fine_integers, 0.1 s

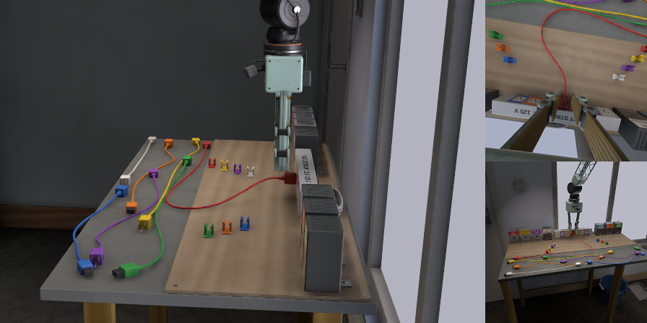R 797 419 902, 2 0 -100, -3 100 0, 31. Base. Camera 777 -1160 1330, -4 96 -27, 100 5 3
79738,41877,90162,-394,31201,66,3125,0,0,0

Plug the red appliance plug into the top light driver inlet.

77323,45671,91311,-2504,30737,38,2808,-7,-6,0
